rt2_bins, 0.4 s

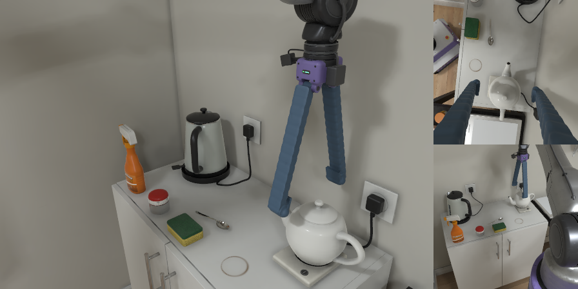R 486 -843 979, 1 0 -100, 71 -70 1, 174. Camera -206 -748 1412, 90 15 -41, 15 -99 -4

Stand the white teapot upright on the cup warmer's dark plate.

0 128 128 165 128 128 128 21
